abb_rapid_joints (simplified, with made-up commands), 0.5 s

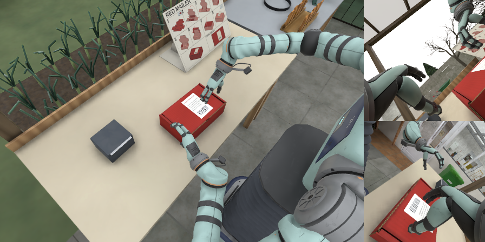R joints 54 40 -54 91 105 -70 -16, 468 -59 137, -1 2 -100, 11 99 2, 64, tips 13 1 105, 18 78 105, 3 78 105. L joints 14 52 -55 120 -49 -59 121, 442 170 150, 80 -17 -57, -56 12 -82, 70, tips 13 2 104, 18 -80 105, 4 -80 105. Torso joints 306. Base. Camera 197 457 829, 34 -42 -84, -75 -66 3
T_ROB_R: MoveAbsJ [54.0,40.3,-53.7,90.9,104.7,-70.0,-16.4], v10, fine, tool0;
T_ROB_R: g_MoveTo 64.1;
T_ROB_R: Set_thumb [12.6,1.2,104.8];
T_ROB_R: Set_index [17.7,78.0,105.3];
T_ROB_R: Set_middle [3.5,77.8,105.5];
T_ROB_L: MoveAbsJ [14.1,52.0,-55.5,119.6,-49.2,-59.1,120.6], v10, fine, tool0;
T_ROB_L: g_MoveTo 69.9;
T_ROB_L: Set_thumb [12.5,2.2,104.4];
T_ROB_L: Set_index [18.2,-80.1,104.8];
T_ROB_L: Set_middle [3.5,-80.4,105.3];
Set_torso [306.4];
Set_base [0.0,0.0,0.0];

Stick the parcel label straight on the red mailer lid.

T_ROB_R: MoveAbsJ [47.0,54.9,-46.5,99.5,108.9,-66.4,-16.9], v200, fine, tool0;
T_ROB_R: g_MoveTo 69.1;
T_ROB_R: Set_thumb [12.7,-1.8,104.5];
T_ROB_R: Set_index [17.7,79.7,105.1];
T_ROB_R: Set_middle [3.5,80.2,105.3];
T_ROB_L: MoveAbsJ [14.1,52.0,-55.5,119.5,-49.1,-59.1,120.5], v10, fine, tool0;
T_ROB_L: g_MoveTo 69.8;
T_ROB_L: Set_thumb [12.6,2.1,104.4];
T_ROB_L: Set_index [18.1,-80.1,104.8];
T_ROB_L: Set_middle [3.6,-80.3,105.2];
Set_base [0.1,0.1,0.0];
